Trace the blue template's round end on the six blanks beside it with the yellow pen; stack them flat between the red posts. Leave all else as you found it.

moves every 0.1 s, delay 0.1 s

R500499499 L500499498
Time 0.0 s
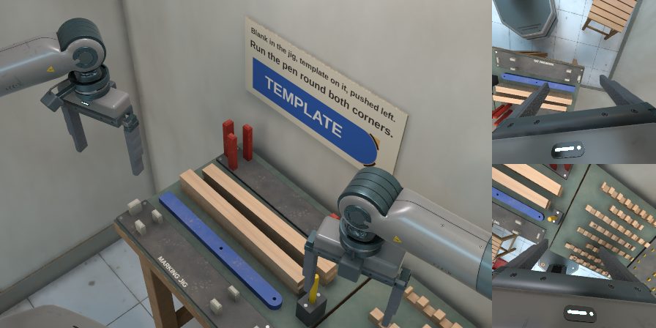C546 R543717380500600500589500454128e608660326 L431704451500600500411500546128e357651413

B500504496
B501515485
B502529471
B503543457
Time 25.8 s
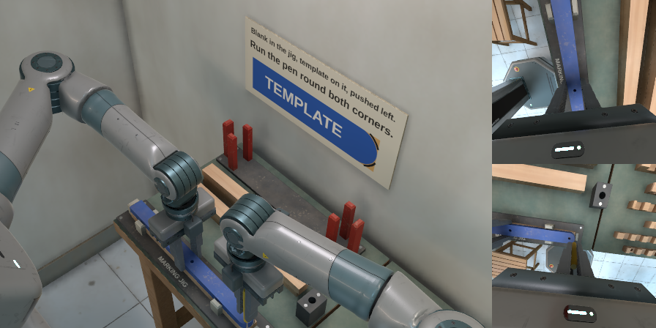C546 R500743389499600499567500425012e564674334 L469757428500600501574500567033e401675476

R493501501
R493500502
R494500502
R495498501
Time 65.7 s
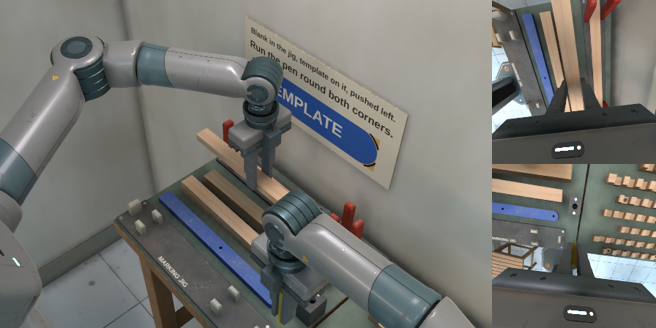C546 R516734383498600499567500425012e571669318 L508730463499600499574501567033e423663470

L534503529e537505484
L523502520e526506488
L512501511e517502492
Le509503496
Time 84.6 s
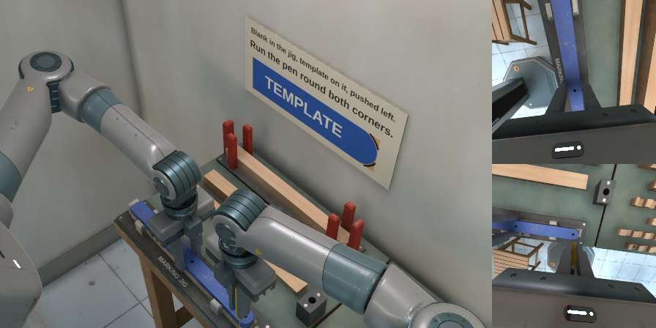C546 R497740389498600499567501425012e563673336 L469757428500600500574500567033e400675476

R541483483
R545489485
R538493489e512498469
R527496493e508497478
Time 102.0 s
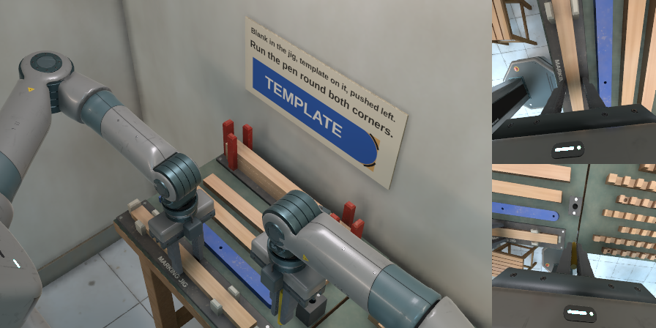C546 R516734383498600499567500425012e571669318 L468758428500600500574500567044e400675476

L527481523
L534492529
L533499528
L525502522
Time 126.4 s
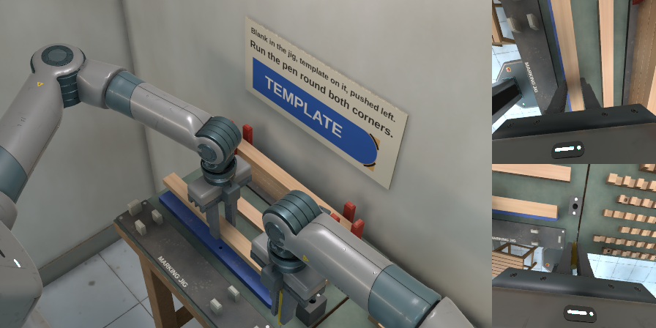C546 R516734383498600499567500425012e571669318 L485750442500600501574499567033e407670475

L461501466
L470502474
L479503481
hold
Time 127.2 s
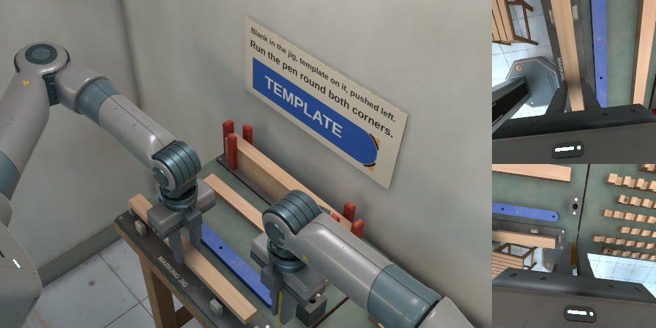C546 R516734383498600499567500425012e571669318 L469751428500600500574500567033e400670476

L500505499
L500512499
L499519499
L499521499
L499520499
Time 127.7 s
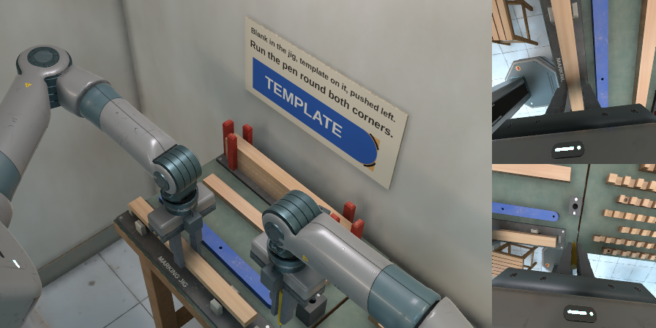C546 R516734383498600499567500425012e571669318 L469755428500600500574500567033e401672476

L499517499
L499511500
L498505500
L498501501
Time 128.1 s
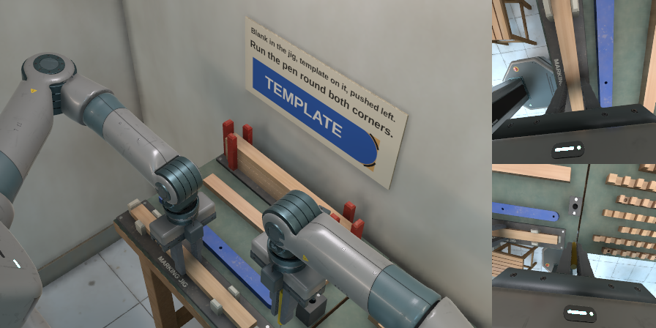C546 R516734383498600499567500425012e571669318 L469761428500600500574500567033e401677476

hold
hold
hold
L498500500501500500511
L498498500
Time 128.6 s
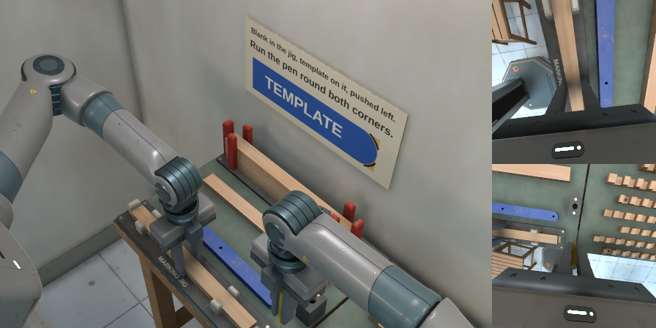C546 R516734383498600499567500425012e571669318 L469762428500600500574500567033e401677476

L499493500e501492500
L500485500
L501474500
L504466502
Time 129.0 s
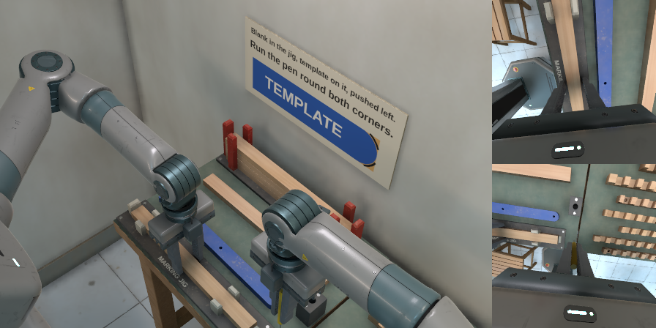C546 R516734383498600499567500425012e571669318 L468759428500600500574500567044e401675476

L516470513
L528481524
L534493529
L532500528
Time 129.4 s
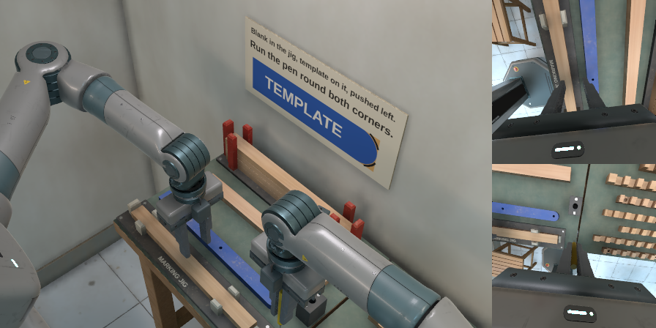C546 R516734383498600499567500425012e571669318 L474750434500600500574500567044e401670476

L524502521
L517501514
hold
L504499502
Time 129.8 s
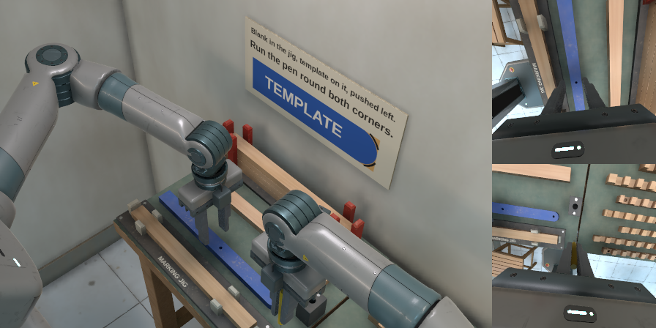C546 R516734383498600499567500425012e571669318 L482751441500600500574500567044e405670475

hold
hold
hold
L499506499e501500500
L499514499
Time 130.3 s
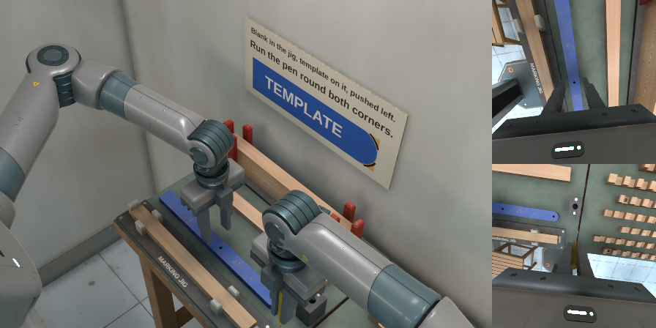C546 R516734383498600499567500425012e571669318 L483751442500600500574500567044e406671475

L499524499
L499530499
L499529499
L499522499
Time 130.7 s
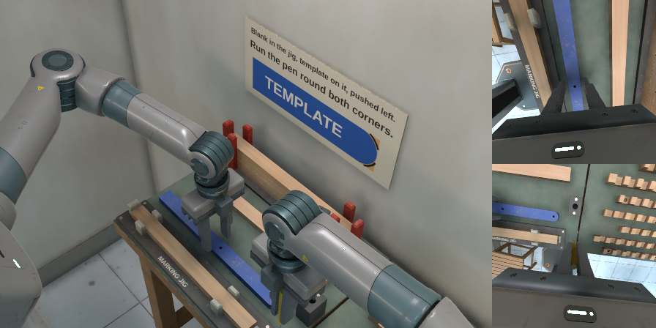C546 R516734383498600499567500425012e571669318 L483760442500600500574500567044e407673475

L499512499
L500505499
hold
L500500499500500500460
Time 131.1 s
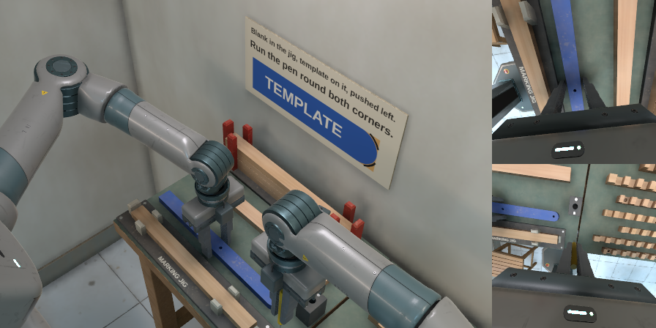C546 R516734383498600499567500425012e571669318 L483764442500600500574500567044e407677475

L499499499500500500460
L499499499500500500468
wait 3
L500494499
L500488499
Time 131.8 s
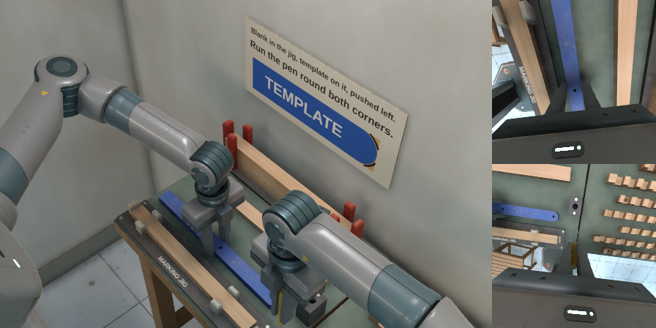C546 R516734383498600499567500425012e571669318 L483764442500600500574500567033e407677475

L500478499
L498470497
L490466490
L481467481e492482500
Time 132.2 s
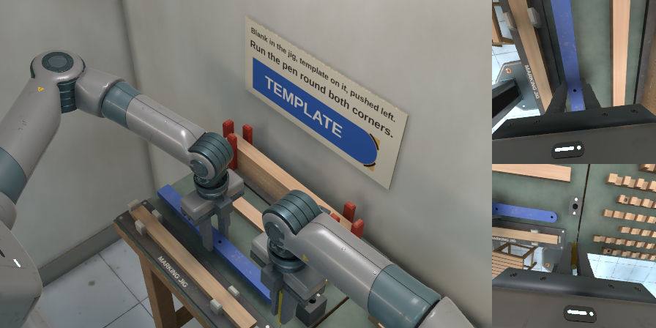C546 R516734383498600499567500425012e571669318 L482757441500600500574500567033e406674475

L470478471e488486501
L465489466
L468499470
L477502478
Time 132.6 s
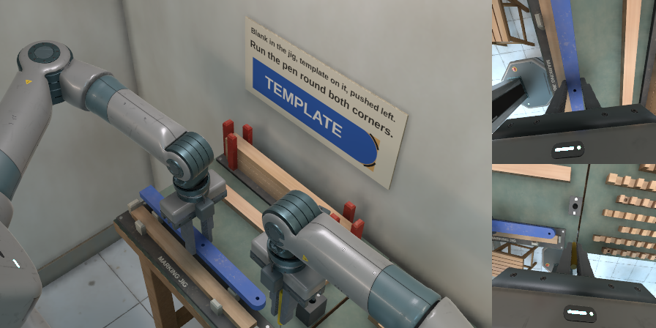C546 R516734383498600499567500425012e571669318 L473750432501600501574499567033e402669476

L487502488
hold
hold
hold
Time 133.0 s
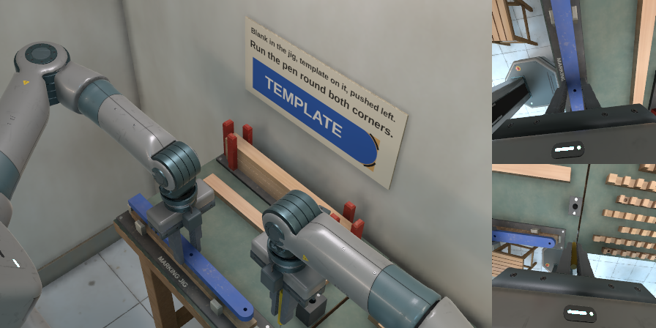C546 R516734383498600499567500425012e571669318 L469751428500600500574500567033e400670476

hold
L500505499
L500511498
L500516498
L500515499
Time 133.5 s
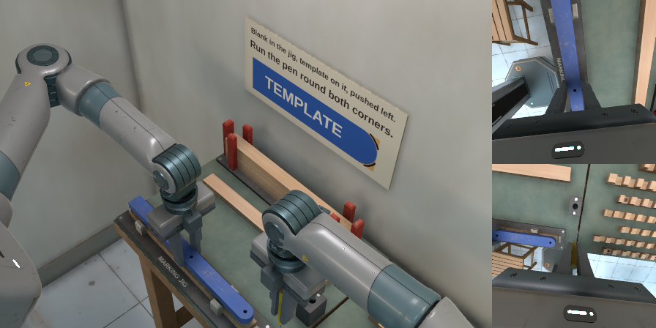C546 R516734383498600499567500425012e571669318 L469754428500600500574500567033e401671476

L499510500
L498504501
hold
hold
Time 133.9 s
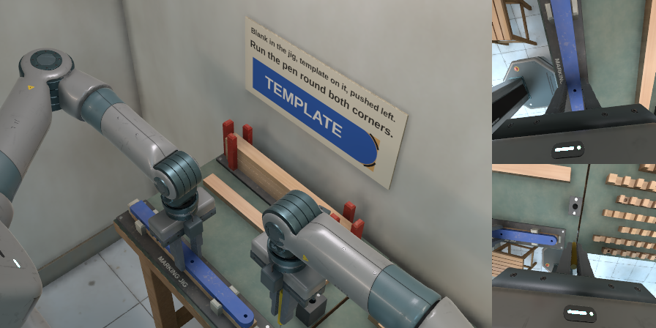C546 R516734383498600499567500425012e571669318 L469757428500600500574500567033e401674476

hold
hold
R495501504
R490503511
R482506521
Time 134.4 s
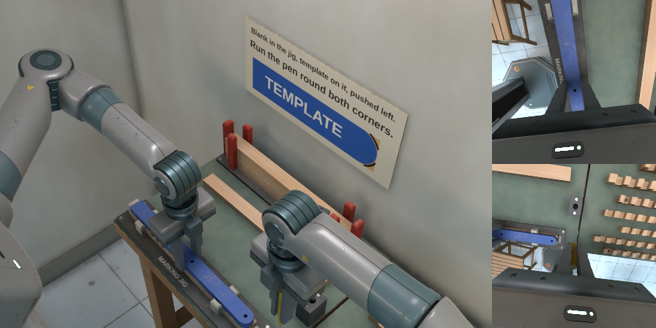C546 R515734384498600499567500425012e571669319 L469757428500600500574500567033e401674476

R477508528
R475511528
R477514523
R482515514
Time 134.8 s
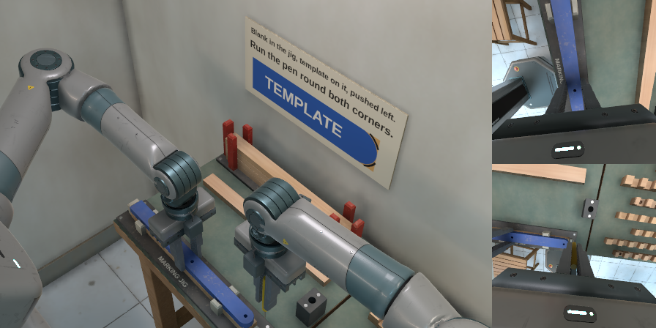C546 R508738393498600498567500426012e566671329 L469757428500600500574500567033e401674476

R488514506
R493510501
R496506498
R498504498
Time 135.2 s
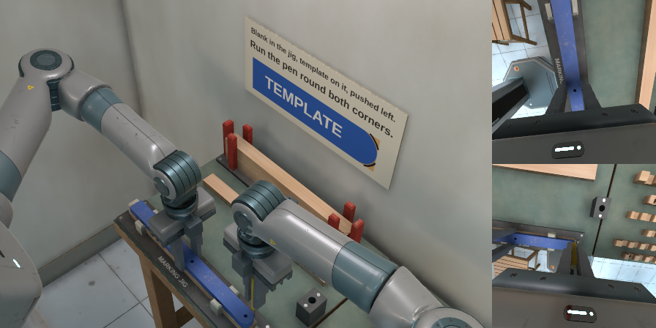C546 R504742395498600499567500425012e563674335 L469757428500600500574500567033e401674476

R499504497
R500503497
R500501495
R500501494
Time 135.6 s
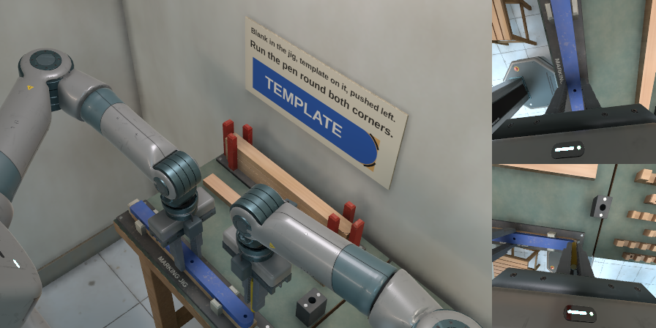C546 R504743395498600499567501426012e564675334 L469757428500600500574500567033e401674476

R499501493
R499501493e500498499
R498501493
R497501493
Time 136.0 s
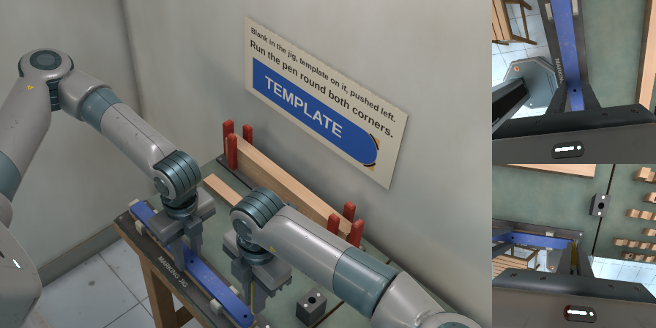C546 R504743393499600500567501425012e564675333 L469757428500600500574500567033e401674476

R497500494499499501500
R496498494
R495497494
R494496494
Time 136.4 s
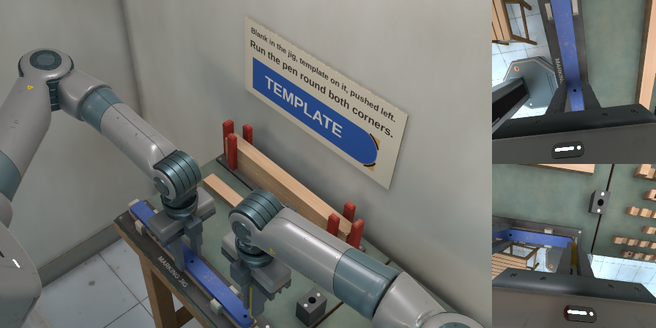C546 R503743391498600498567500426012e564674333 L469757428500600500574500567033e401674476

R493496495
R494498496
R495500497
R497502498
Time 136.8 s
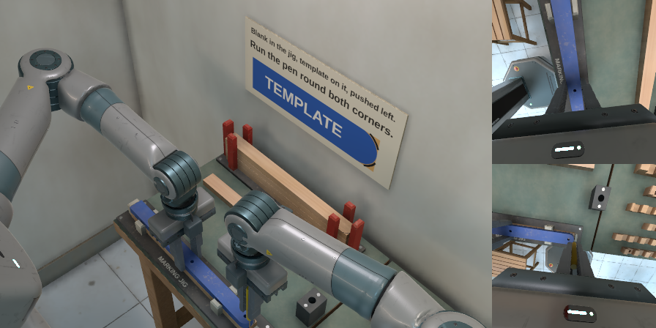C546 R501743390498600498567500426012e564674333 L469757428500600500574500567033e401674476

R498503499
R497503499
R496501499
R494501499
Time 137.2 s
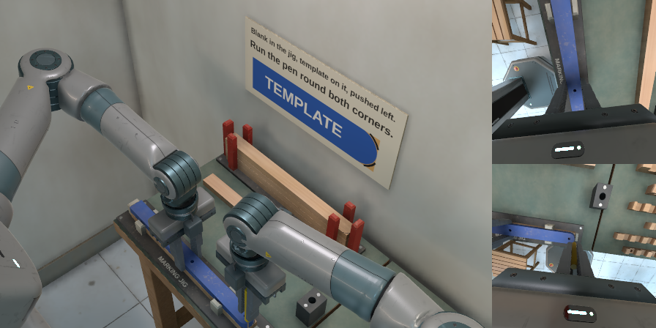C546 R501743389498600498567500426012e564675333 L469757428500600500574500567033e401674476

R493501500
R493501500
R493501501
R493501502
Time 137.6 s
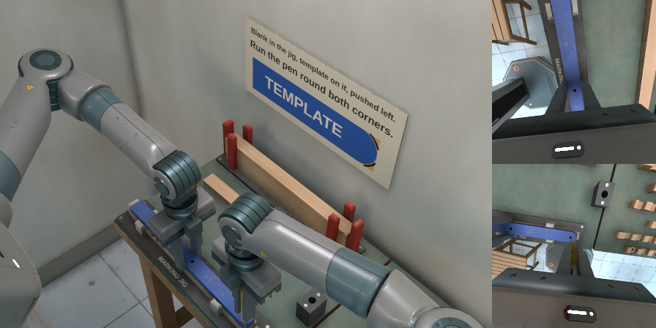C546 R499743389498600498567500426012e563674335 L469757428500600500574500567033e401674476

R494500502
R494498501
R495496500
R497490496
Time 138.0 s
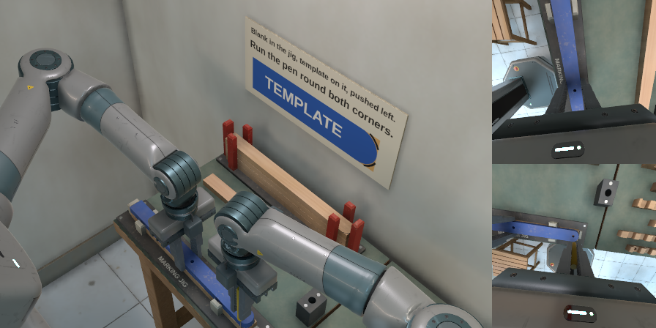C546 R497743390498600498567500426012e563675336 L469757428500600500574500567033e401674476

R501484492
R514480487
R528479484
R541483484
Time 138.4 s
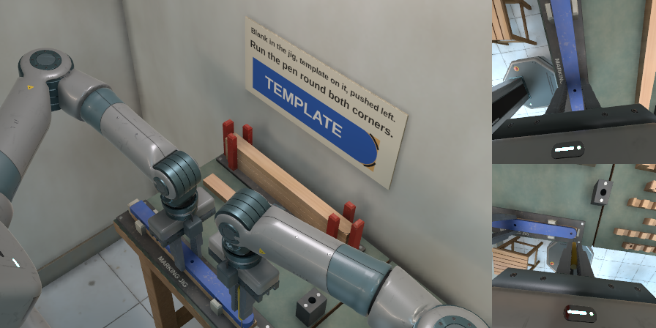C546 R499738388498600499567501426012e564672334 L469757428500600500574500567033e401674476

R545488485
R538493489
R527496493
R514498496
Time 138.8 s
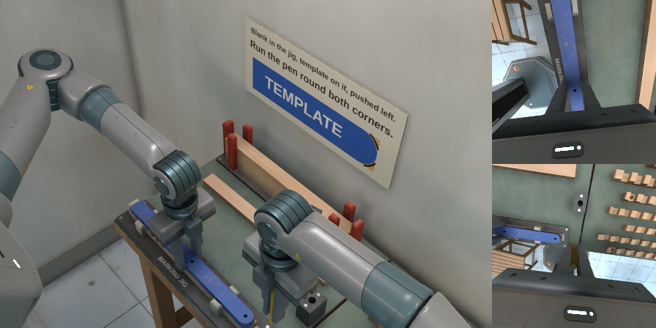C546 R514734383497600499567501426012e570670321 L469757428500600500574500567033e400674476

hold
R501499499
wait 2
L499497500
L499495499
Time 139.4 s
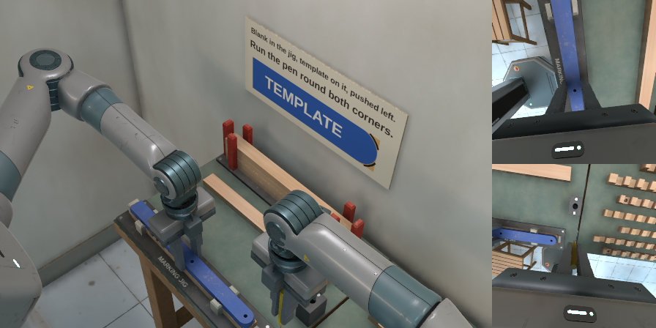C546 R516734383498600498567500426012e571670318 L469757428500600500574500567033e400674476

L499491499
L499487499
L500481499
L501476500
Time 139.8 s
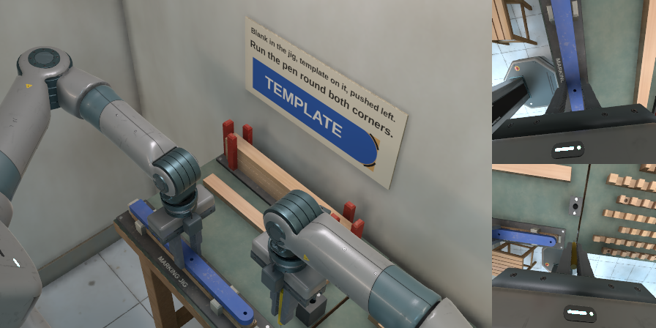C546 R516734383498600498567500426012e571670318 L469755428500600500574500567033e400673476

L509478508
L519485517e507491498
L530495528e511496498
L535505533e517502497
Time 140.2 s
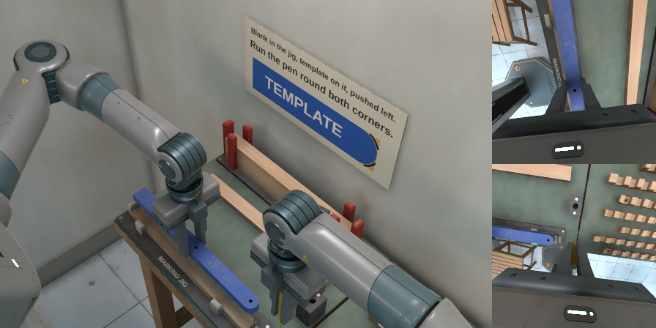C546 R516734383498600498567500426012e571670318 L472748432500600500574500567033e401669476

L531519528501499499500e516510498
Re499496501 L521531519
L510536509
L504532504
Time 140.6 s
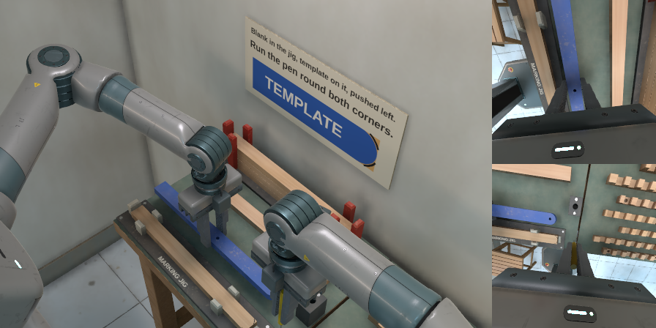C546 R516734383498600498567500426012e571670318 L482756441500600500574500568033e406671475

L501524500
L500515499
L500507499
hold
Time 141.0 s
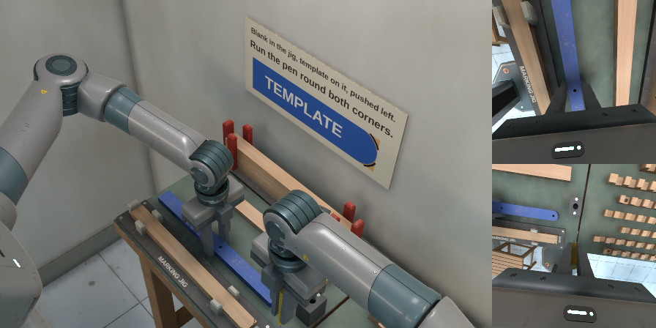C546 R516734383498600498567500426012e571669318 L483764442500600501574499568033e407676475

hold
hold
L500500499499500500511
L500499499
hold
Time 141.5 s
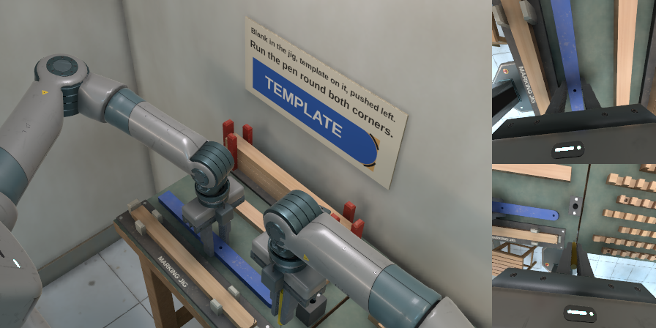C546 R516734383498600498567500426012e571669318 L483764442500600501574499568040e408677475

hold
L499495499
L499488499
L496479495
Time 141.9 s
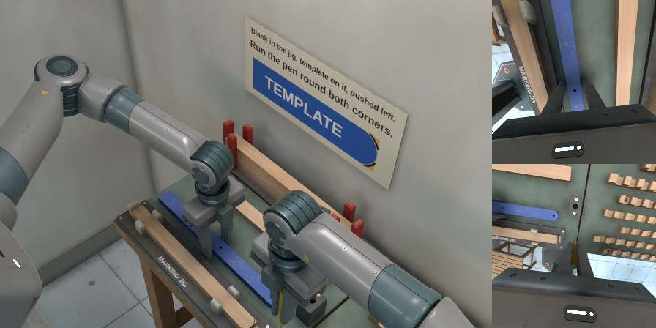C546 R516734383498600498567500426012e571669318 L483764442500600500574500568044e407677475

L489470489
L478472479
L467481469
L464497466500501500500
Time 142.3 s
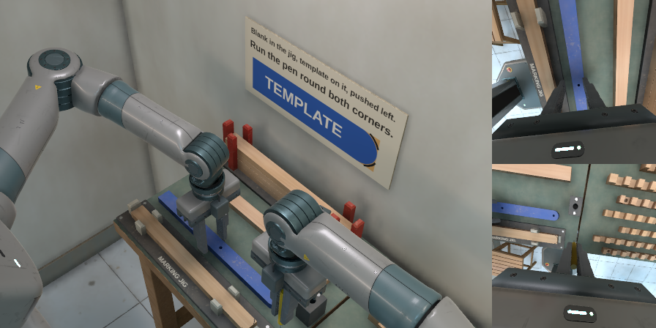C546 R516734383498600498567500426012e571669318 L480756439500600500574500568044e405673476

L469511471e493507501
L479519480e499510500
L490520490
L496515495
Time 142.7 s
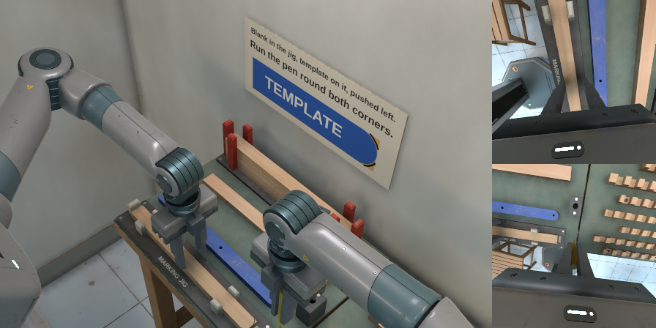C546 R516734383498600498567500426012e571669318 L469758429501600501574499567044e401674476

L499509498
hold
hold
L500499499500500500460
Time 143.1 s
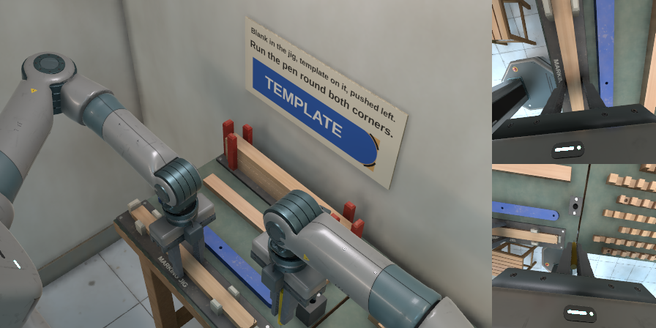C546 R516734383498600498567500426012e571669318 L468762428500600500574500567044e401676476

L500499499500500500460
L500499499500500500460
L499499499500500500490
L499499499500500500490
L499499499500500500490
hold
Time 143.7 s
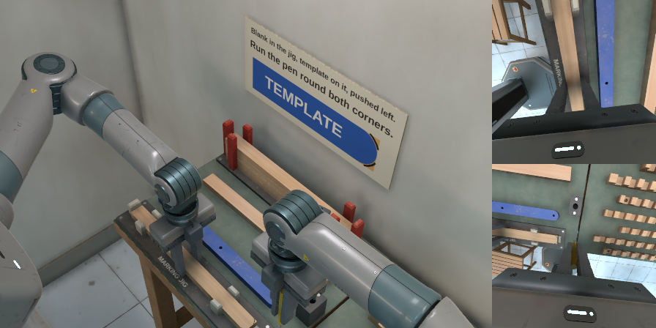C546 R516734383498600498567500426012e571669318 L468762428500600500574500567033e401676476

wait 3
L500496499
L500493498
L500488498
L500484498
L500476499
